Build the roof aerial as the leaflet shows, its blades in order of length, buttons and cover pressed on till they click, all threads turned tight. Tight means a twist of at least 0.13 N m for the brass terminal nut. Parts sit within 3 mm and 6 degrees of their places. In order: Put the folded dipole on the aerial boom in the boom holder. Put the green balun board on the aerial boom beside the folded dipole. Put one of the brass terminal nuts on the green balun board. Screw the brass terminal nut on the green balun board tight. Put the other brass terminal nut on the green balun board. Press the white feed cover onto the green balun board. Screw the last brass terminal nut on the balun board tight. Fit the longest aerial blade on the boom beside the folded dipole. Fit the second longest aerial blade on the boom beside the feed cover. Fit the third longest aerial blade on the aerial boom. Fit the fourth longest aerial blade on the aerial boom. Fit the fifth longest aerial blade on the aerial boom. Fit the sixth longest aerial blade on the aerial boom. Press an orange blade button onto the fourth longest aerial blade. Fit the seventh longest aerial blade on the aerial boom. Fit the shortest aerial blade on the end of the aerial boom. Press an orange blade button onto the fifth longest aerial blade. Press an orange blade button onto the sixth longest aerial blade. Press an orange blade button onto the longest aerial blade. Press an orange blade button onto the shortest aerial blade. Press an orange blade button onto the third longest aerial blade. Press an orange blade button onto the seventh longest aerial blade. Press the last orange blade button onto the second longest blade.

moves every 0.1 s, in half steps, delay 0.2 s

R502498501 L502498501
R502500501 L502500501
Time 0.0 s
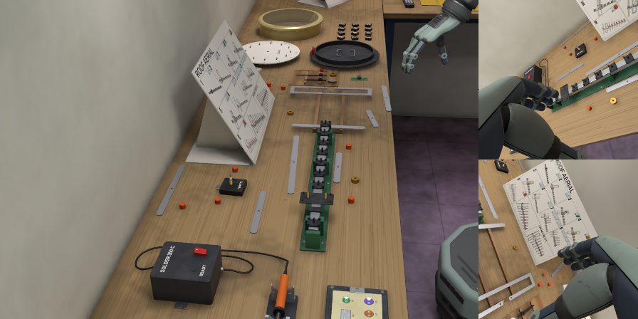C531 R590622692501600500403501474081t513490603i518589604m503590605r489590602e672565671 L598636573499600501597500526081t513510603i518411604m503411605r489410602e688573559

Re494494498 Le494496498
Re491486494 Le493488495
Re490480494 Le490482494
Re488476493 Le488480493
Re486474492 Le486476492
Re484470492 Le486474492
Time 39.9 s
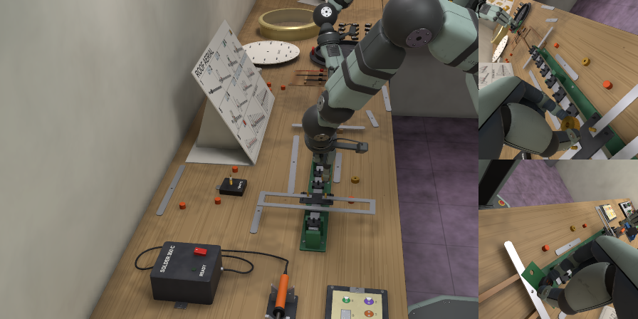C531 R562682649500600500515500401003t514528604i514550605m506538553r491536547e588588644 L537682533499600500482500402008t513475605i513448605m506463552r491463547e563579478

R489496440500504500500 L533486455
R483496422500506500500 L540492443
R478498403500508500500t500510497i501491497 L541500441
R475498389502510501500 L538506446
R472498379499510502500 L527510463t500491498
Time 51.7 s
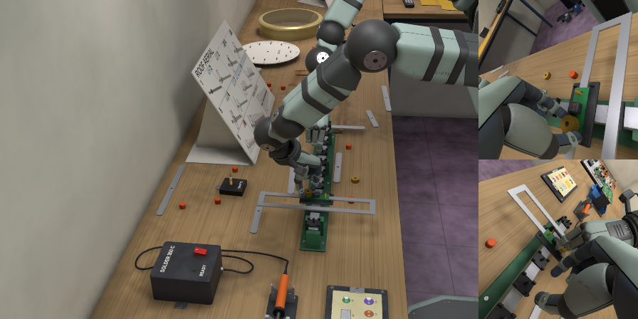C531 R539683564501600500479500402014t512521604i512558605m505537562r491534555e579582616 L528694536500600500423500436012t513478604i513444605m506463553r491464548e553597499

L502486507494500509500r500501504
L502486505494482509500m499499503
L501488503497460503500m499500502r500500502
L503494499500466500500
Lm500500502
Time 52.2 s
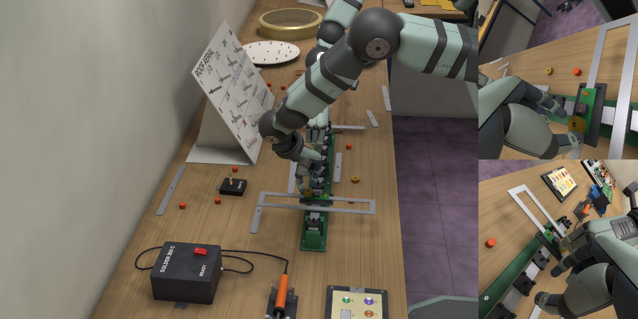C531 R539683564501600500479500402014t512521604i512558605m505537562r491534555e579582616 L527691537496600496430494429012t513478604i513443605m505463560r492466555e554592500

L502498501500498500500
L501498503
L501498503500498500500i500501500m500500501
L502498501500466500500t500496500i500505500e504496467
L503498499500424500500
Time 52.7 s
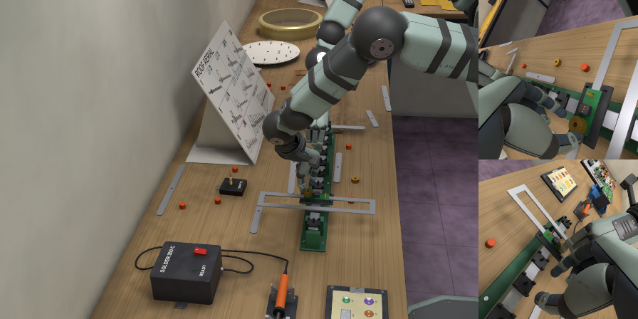C531 R539683564501600500479500402014t512521604i512558605m505537562r491534555e579582616 L527691536496600496438495422012t513478604i513443605m505463562r492466555e554591497

L501498496500404500500i500506500
L501498496500400500500t500497500i501505500
L502498501499398502500t500497500
L501498503499398502500t500497500i500502500
L499498502500398500500t500499500i500503499
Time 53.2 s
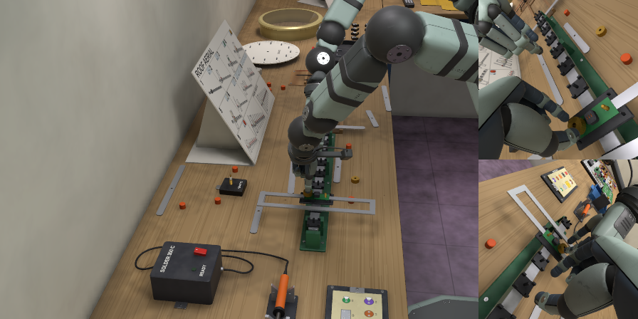C531 R539683564501600500479500402014t512521604i512558605m505537562r491534555e579582616 L527691536500600495508495400004t513473604i513450606m505463562r492466555e557587484

L500498500500402500500t500495499i501507498m500500499r500500499
L500498500501434503500t500499500i500499500m500500501r500499500e498496516
L500498500501474503500t500499500i500501500m500501500r500499500
L501500498500494500500i499496501m500500501r500500501
L502498501
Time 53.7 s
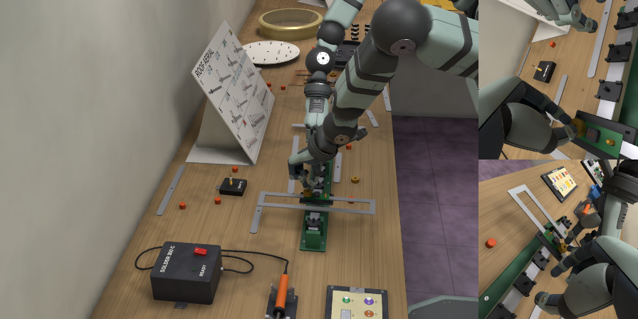C531 R539683564501600500479500402014t512521604i512558605m505537562r491534555e579582616 L527691536503600497574496433000t513469604i514455604m505463562r491466555e559583483

hold
hold
L502506501
L503516499500504500500
L503514499500538500500
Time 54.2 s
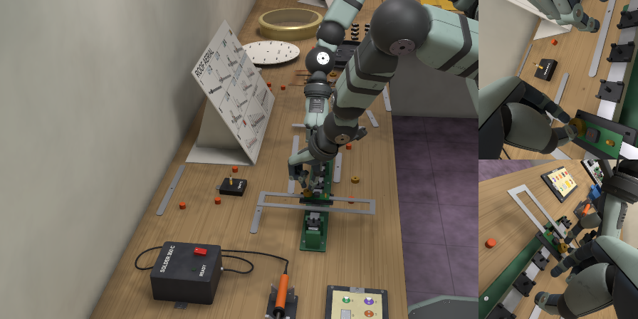C531 R539683564501600500479500402014t512521604i512558605m505537562r491534555e579582616 L527691536504600497576496435000t513470604i513451605m505463563r492466556e559583483

L504508500498584499500
L504508500498612499500
L504508500500620500500
L505506498500618500500t499499500
L505506498498620499500
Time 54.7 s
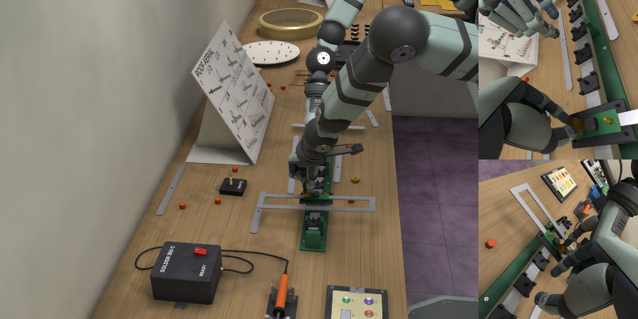C531 R539683564500600500479500402014t512521604i512558605m505537562r491534555e579582616 L527693536501600495534495406000t513471604i513452605m505463563r492466556e558586482

L505508498498620499500i500498501
L508508497498620499500
L508508497498618499500
L506508496498614499500
L504500495498578499500
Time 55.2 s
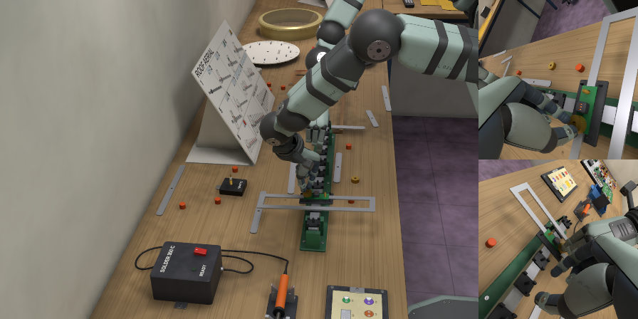C531 R539683564501600500479500402014t512521604i512558605m505537562r491534555e579582616 L527693537495600497431495428000t513470604i513452605m505463563r492466556e554593499

L504492495i499497500
L504492495500468500500
L503494497500416500500i500499500
L501496496500388500500i500501500e501476406
L501496498500384500500
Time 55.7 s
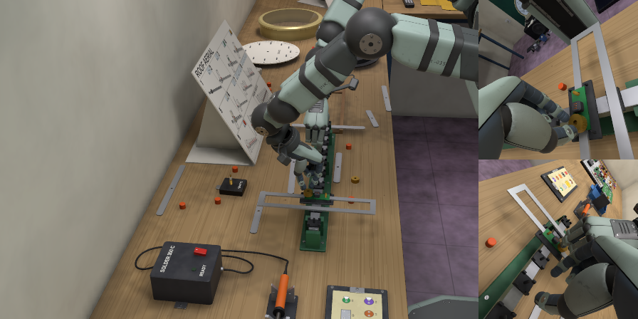C531 R539683564501600500479500402014t512521604i512558605m505537562r491534555e579582616 L527692537495600498410494456000t512470604i513450605m505463563r492466556e554595509

L500498500500384500500
L499498502500384500500
L499498502499386502500e518484438
L500498500499384502500
L501498498500384500500
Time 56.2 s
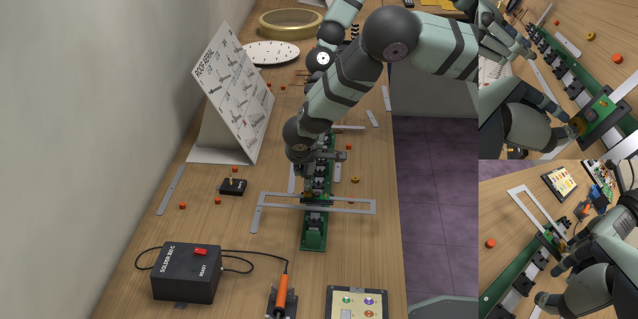C531 R539683564501600500479500402014t512521604i512558605m505537562r491534555e579582616 L527691536499600495486495401000t512470604i513451605m505463563r492466556e557587487

L501498498500386500500
L500506500499422502500
L501514503501472503500
L502514501500534500500
L503508499498586499500
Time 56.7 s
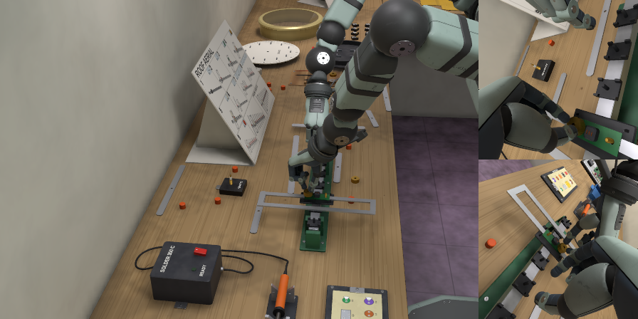C531 R539683564501600500479500402014t512521604i512558605m505537562r491534555e579582616 L527692536504600497575495434000t512470604i513451605m505463563r492466556e559584483

L504508500500612500500
L504508500500618500500
L503508499500622500500
L503508499498620499500
L503506497498620499500
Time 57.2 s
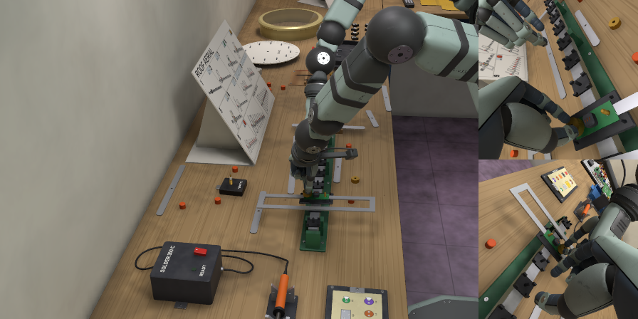C531 R539683564500600500479500402014t512521604i512558605m505537562r491534555e579582616 L527693536499600495502495400000t513471604i513452605m505463563r492466556e557587484

L506506496500620500500i500498501
L506508496500620500500
L506506496498616499500
L504500495498582499500
L504492495498532499500i499497501
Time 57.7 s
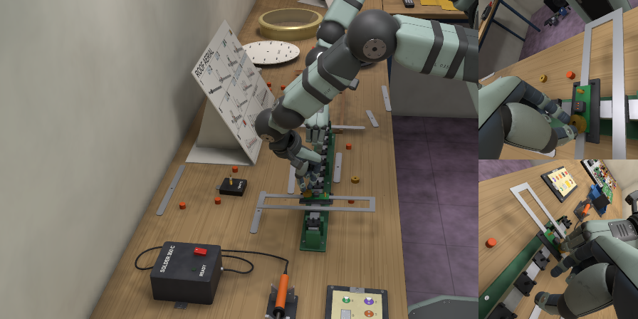C531 R539683564500600500479500402014t512521604i512558605m505537562r491534555e579582616 L527693537494600498412494452000t512470604i513453605m505463563r492466556e553594504

L502490494500470500500
L501494496502416501500i500499500
L501496496500390500500i500501499e501476406
L501496498500384500500
L500496500499384502500
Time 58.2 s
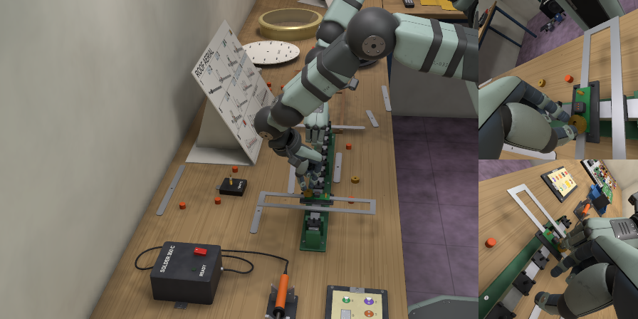C531 R539683564501600500479500402014t512521604i512558605m505537562r491534555e579582616 L527692536495600497422494438000t512470604i513450606m505463563r492466556e554594505

L499498502499384502500
L499498502500386500500
L500498500502384501500
L501498498499382502500
L501498498499388502500e503490508
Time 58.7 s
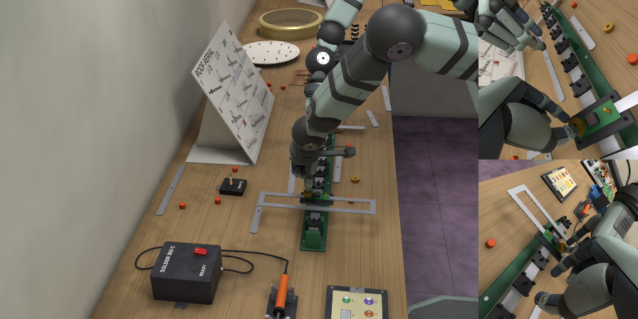C531 R539683564501600500479500402014t512521604i512558605m505537562r491534555e579582616 L527691536501600495519495402000t512470604i513451605m505463563r492466556e558586484

L500506500501424503500
L500514500
L502514501500532500500
L502508501498586499500
L504508500498614499500t501501500i500498500
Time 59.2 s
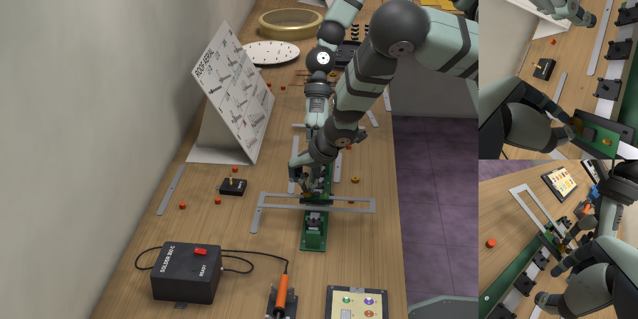C531 R539683564501600500479500402014t512521604i512558605m505537562r491534555e579582616 L527693536503600497574496433000t512470604i513452605m505463563r492466556e558585484

L504508500500620500500t501496499i501502499m500500498r500500499
L504508500500622500500i500502500m500500497r500500497
L505506498498622499500
L503506497498620499500m500500497
L503508497500620500500m500500497r500500498
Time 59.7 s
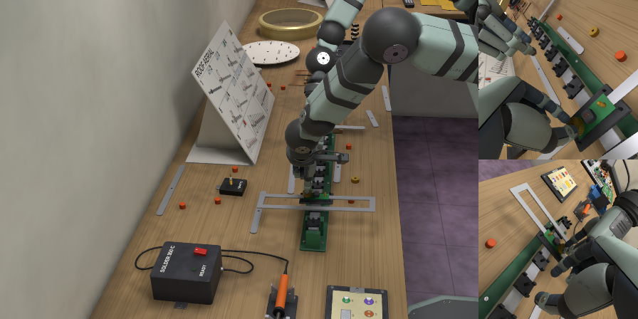C531 R539683564500600500479500402014t512521604i512558605m505537562r491534555e579582616 L527693536498600495480495402000t513470604i514453604m505463561r492466554e556588487

L503508497500622500500
L503508497500618500500
L503500497500580500500
L501492496r500499499
L501490496499470502500t499504501i499498501m500500505r500500504
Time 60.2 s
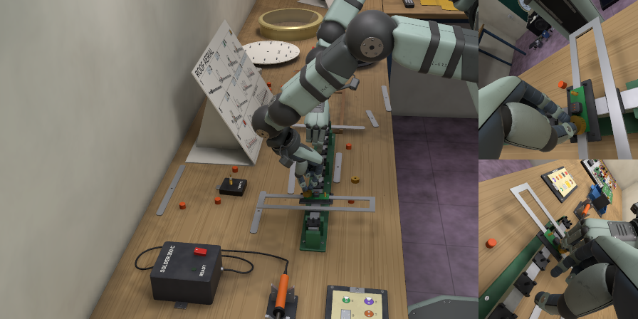C531 R539683564500600500479500402014t512521604i512558605m505537562r491534555e579582616 L528693537495600499405495469000t513467603i514454605m505463558r492466552e553596509

L501492496499416502500t499504501
L501496496500390500500i500498500m500501503e500476408
L501496498500384500500m500500501
L500496500500384500500
L501498503502386501500
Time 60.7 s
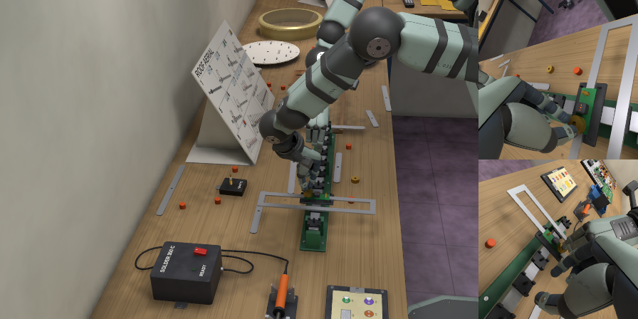C531 R539683564501600500479500402014t512521604i512558605m505537562r491534555e579581616 L527691536496600496437494422000t513470604i513452605m505464562r492466555e554592500

L499498502502386501500
L500500500499384502500
L501498498499382502500e511486483
L501498498499386502500
L500498500501424503500
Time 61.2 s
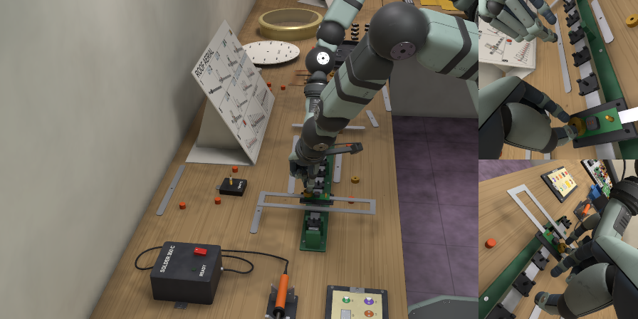C531 R539683564501600500479500402014t512521604i512558605m505537562r491534555e579582616 L527692536502600495540495409000t512470604i514451605m505463562r492466555e558585483

L499496502501470503500
L499498502
hold
hold
hold
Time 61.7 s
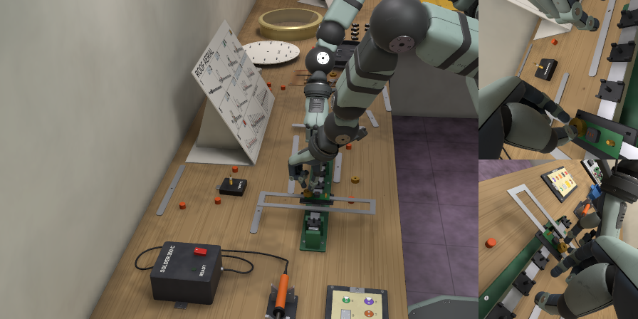C531 R539683564501600500479500402014t512521604i512558605m505537562r491534555e579582616 L527691536503600497576496436000t512470604i514451605m505463562r492466555e559583484

L502508501
L502516501500508500500
L502512501498548499500
L506508500499592497500
L506506500501614498500
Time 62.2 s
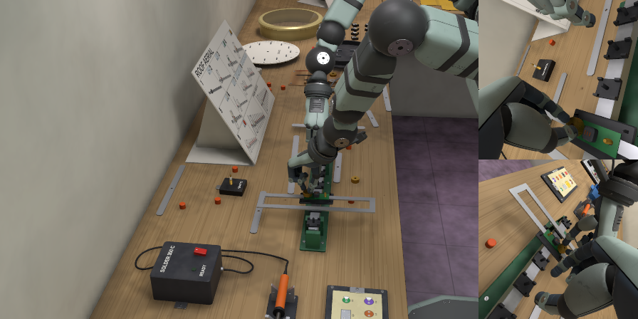C531 R539683564501600500479500402014t512521604i512558605m505537562r491534555e579582616 L527693536503600497575496434000t512470604i514452605m505463562r492466555e558584485

L505506498500620500500e484528519
L504506500500620500500
L507506498498620499500i500500501
L507506498498620499500
L505506498498620499500i500499501
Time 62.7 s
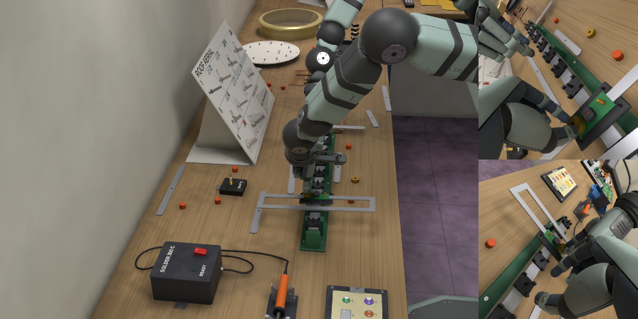C531 R539683564501600500479500402014t512521604i512558605m505537562r491534555e578582616 L527693536498600496476495403000t513470604i513452605m505463562r492466555e556589487

L506508496498618499500
L506506496498610499500
L506500496498570499500
L504492495498520499500i499498501
L502492494500456500500
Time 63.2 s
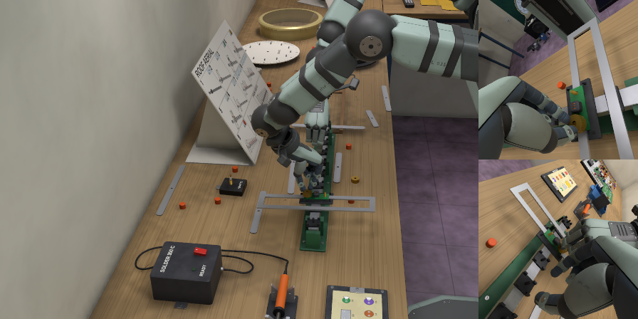C531 R539683564500600500479500402014t512521604i512558605m505537562r491534555e579582616 L527692537494600499404494471000t513470604i513452605m505463562r492466555e553596509

L503494497499408502500
L503496497500388500500i500501499
L500496500500384500500e509476407
L499498502500384500500
L500498500499384502500
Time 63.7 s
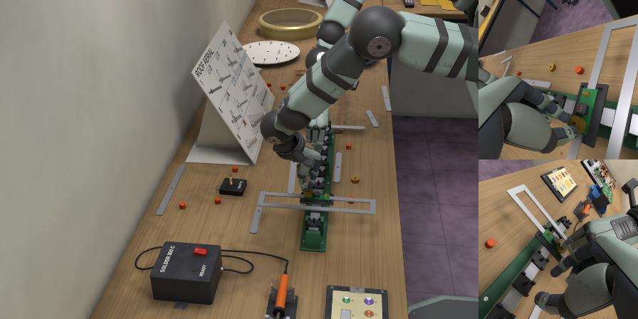C531 R539683564501600500479500402014t512521604i512558605m505537562r491534555e579582616 L527692536497600496440494420000t513470604i513451606m505463562r492466555e554591500

L500498500499384502500
L500498500501384503500
L500498500501384503500
L500498500500390500500
L500506500500432500500
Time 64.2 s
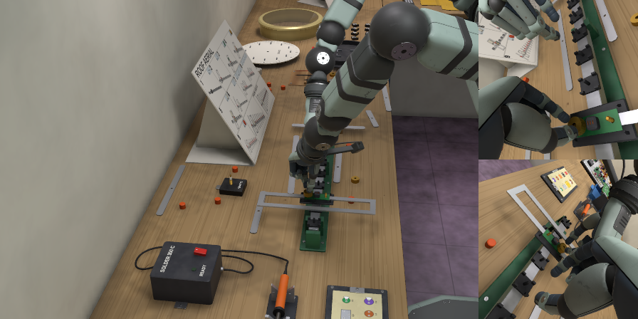C531 R539683564501600500479500402014t512521604i512558605m505537562r491534555e579582616 L527692536502600495544495410000t512470604i513451605m505463562r492466555e559585482

L502514501501484503500
L502514501500544500500
L503508499498592499500
L505508498500616500500
L504508500500622500500
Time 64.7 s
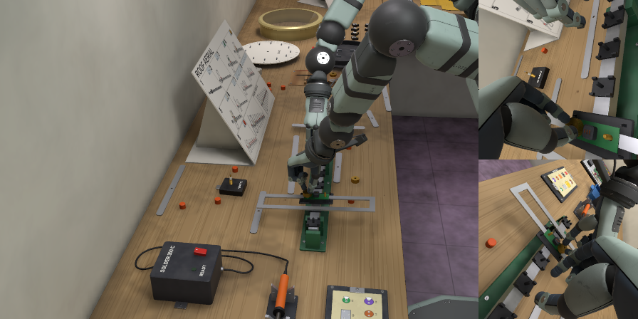C531 R539683564501600500479500402014t512521604i512558605m505537562r491534555e579582616 L527693536503600496567495426000t512470604i513452605m505463562r492466555e558584484

L504508500498622499500
L505508498498622499500
L505508498498622499500i499497501
L506508496498618499500
L506508496500620500500
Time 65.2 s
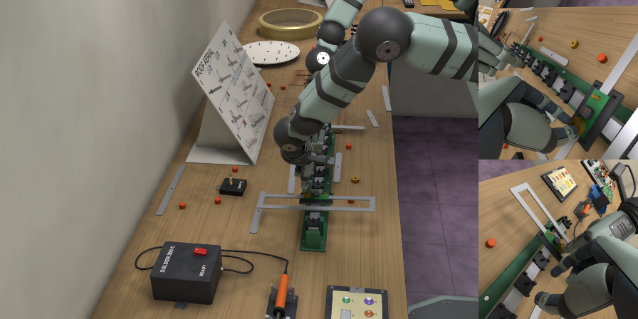C531 R539683564501600500479500402014t512521604i512558605m505537562r491534555e579582616 L527693537497600496455495411000t512470604i514453605m505463562r492466555e555590492

L504506495500612500500i499496501
L504498495498572499500
L504492495498522499500i499496501
L501492496500458500500
L501494498500408500500i500501500
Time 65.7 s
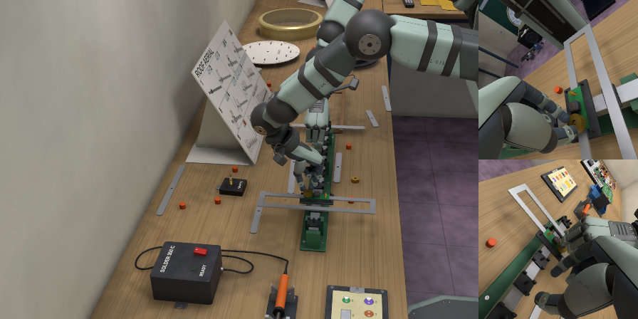C531 R539683564501600500479500402014t512521604i512558605m505537562r491534555e579582616 L528692537495600498403494474001t512470604i513451605m505463562r492466555e554597512

L501496496500388500500e502474406
L503496499501386503500
L502496501499384502500
L499496502500384500500i500501500
L498498499500384500500
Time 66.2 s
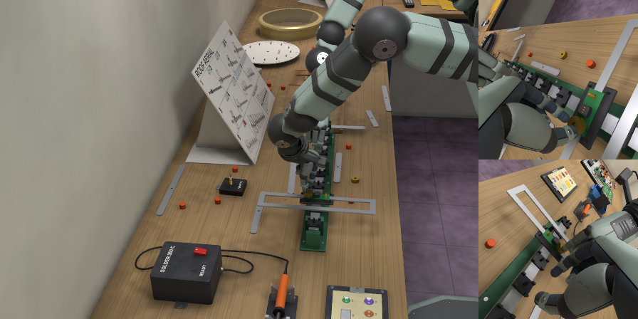C531 R539683564501600500479500402014t512521604i512558605m505537562r491534555e579582616 L527692536497600495459494409001t512470604i513451606m505463562r492466555e555590494

L500498500499384502500e515484463
L500498500499382502500
L501500498501392503500
L500508500501434503500
L499514502499484502500
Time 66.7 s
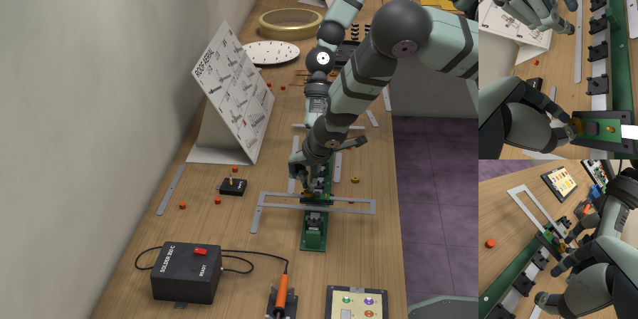C531 R539683564501600500479500402014t512521604i512558605m505537562r491534555e579582616 L527691536503600495554494416000t512470604i513451606m505463562r492466555e559584482

L500512500500544500500
L504508500499592497500i500499500
L505508498500614500500
L504508500500620500500i500498500
L504508500498622499500
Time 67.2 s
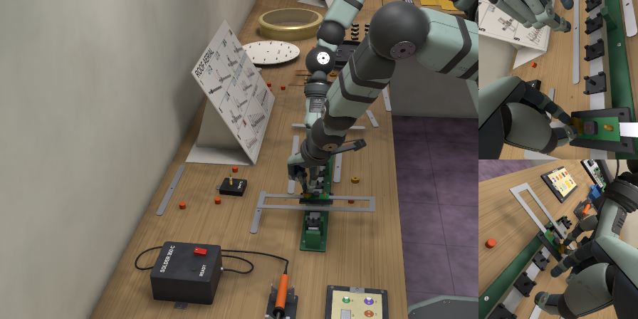C531 R539683564500600500479500402014t512521604i512558605m505537562r491534555e579582616 L527693536502600496551495414000t512470604i513453605m505463562r492466555e558585483

L505508498498622499500
L505508498500622500500i499497501
L506506496500620500500
L506508496498618499500
L506506496498612499500i499496501
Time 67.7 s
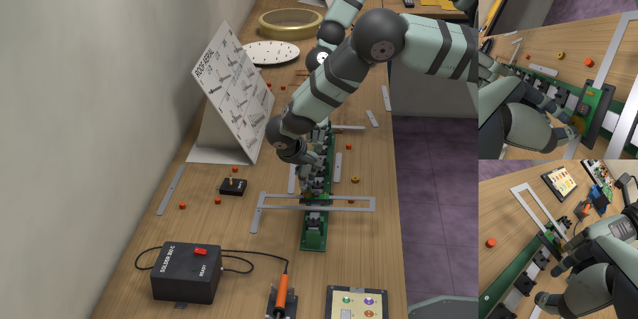C531 R539683564500600500479500402014t512521604i512558605m505537562r491534555e579582616 L527693537496600497437495423000t512470604i514453604m505463562r492466555e554592496

L504498495500572500500i499496502
L503490497500520500500
L501490496500458500500i499496501
L501494496500410500500i500499500
L501498496500390500500i500501499e503474411
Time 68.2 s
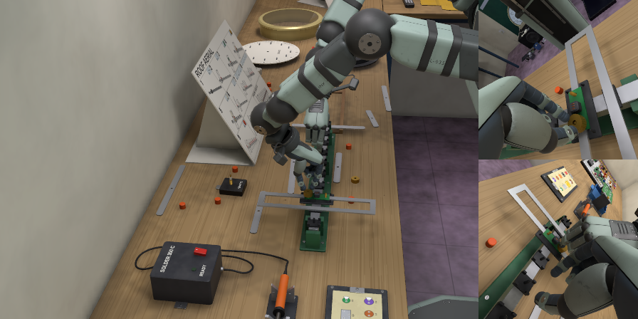C531 R539683564501600500479500402014t512521604i512558605m505537562r491534555e579582616 L528692537495600498405494469002t512470604i513449607m505463562r492466555e554596512

L501496498499386502500i500502499
L500496500499384502500i500502499
L501498503502384501500i500501500
L499498502502384501500e516484442
L498498499499384502500
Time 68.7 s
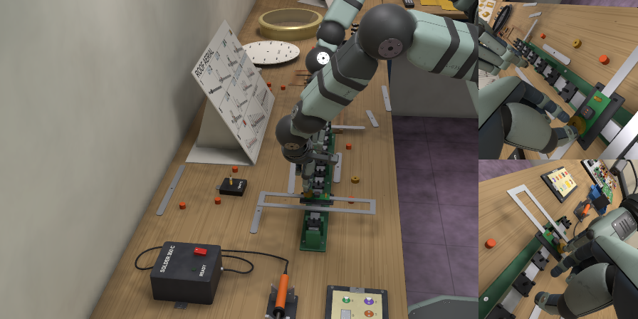C531 R539683564501600500479500402014t512521604i512558605m505537562r491534555e579582616 L527691536498600494469494405001t512470604i513451605m505463562r492466555e556588491

L501498498499382502500
L500498500499392502500
L499498502501434503500
L499498502501476503500
hold
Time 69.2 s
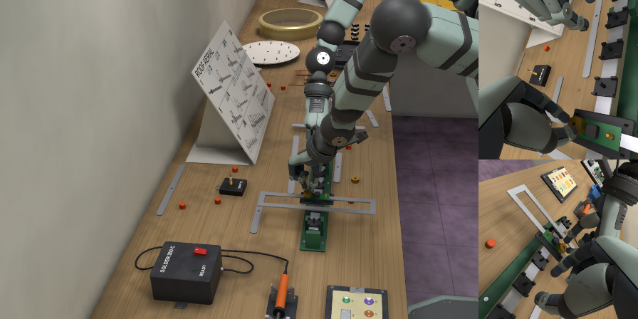C531 R539683564501600500479500402014t512521604i512558605m505537562r491534555e579582616 L527691536503600496573495432001t512470604i513451606m505463562r492466555e559583484

L501498498500500500500
L502500501
L504508501
L504516501500508500500
L502512501498548499500
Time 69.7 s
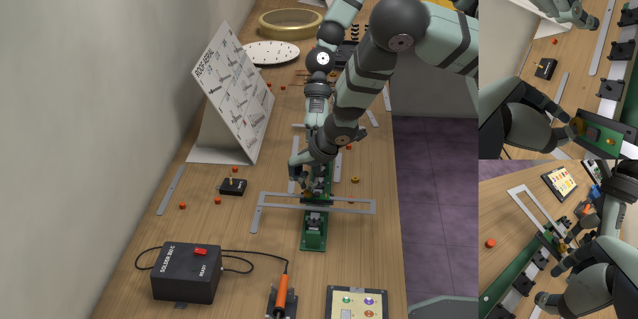C531 R539683564501600500479500402014t512521604i512558605m505537562r491534555e579582616 L527692536503600497576496435001t512470604i513451606m505463562r492466555e559582486

L504508500499592497500e495522479
L504506500501614498500
L505506498500618500500
L506508500498620499500t500499500
L506508500498620499500
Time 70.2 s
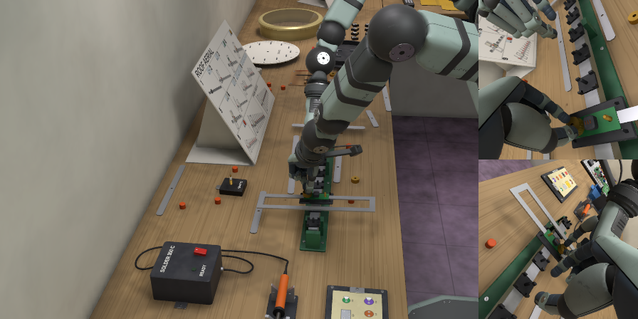C531 R539683564500600500479500402014t512521604i512558605m505537562r491534555e579582616 L527693536500600495520496402000t513470604i513452605m505463562r492466555e558586483

L507506498498618499500
L508506497498620499500
L506508496498620499500i500498500
L506506496498612499500
L506498496498570499500i500498501
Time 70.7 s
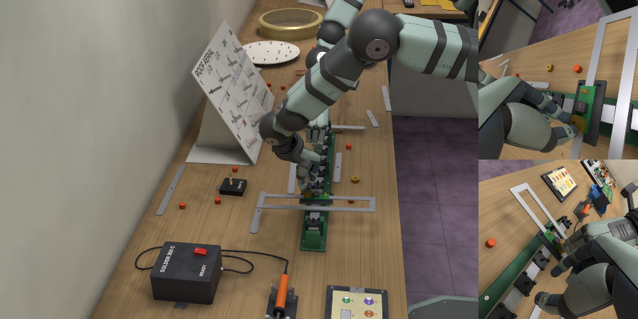C531 R539683564500600500479500402014t512521604i512558605m505537562r491534555e579582616 L527693537495600497421494439000t513470604i513452605m505463562r492466555e554593501

L504490495498518499500i500498501
L502490494500456500500
L501494496502408501500
L501496498502386501500i500501500
L500496500500382500500e510472409
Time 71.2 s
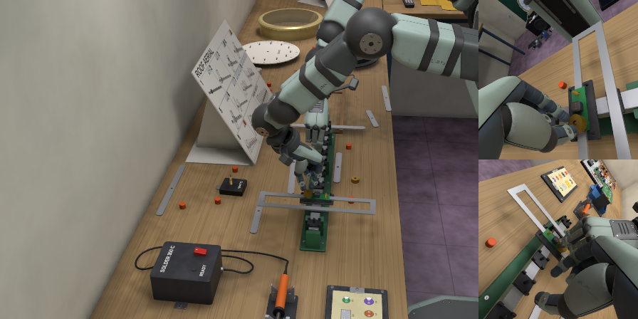C531 R539683564501600500479500402014t512521604i512558605m505537562r491534555e579582616 L527692537494600498408494462000t513470604i513450606m505463562r492466555e554595509

L502498501500384500500
L502498501500386500500
L500498500500382500500
L500498500499382502500
L500498500499386502500
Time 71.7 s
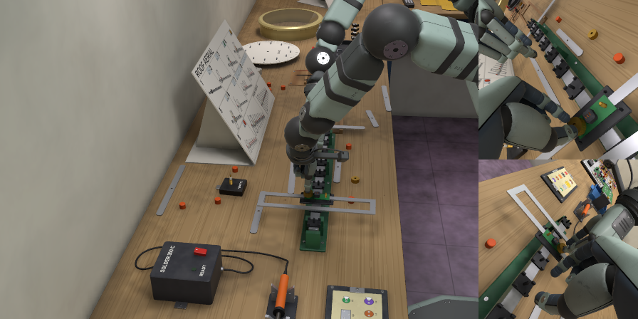C531 R539683564501600500479500402014t512521604i512558605m505537562r491534555e579582616 L527692536499600495490495401000t513470604i513451606m505463562r492466555e557587487

L500500500501392503500e500490515
L500506500501432503500
L500514500500484500500
L500512500500544500500
L504508500498592499500
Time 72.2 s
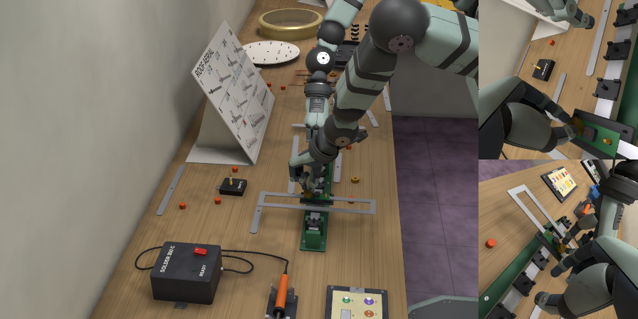C531 R539683564501600500479500402014t512521604i512558605m505537562r491534555e579582616 L527693536503600497576496435000t513470604i513452606m505463562r492466555e559583485

L505508498498614499500
L504508500500620500500
L504508500500622500500
L505508498498620499500i500498500
L505508498498620499500
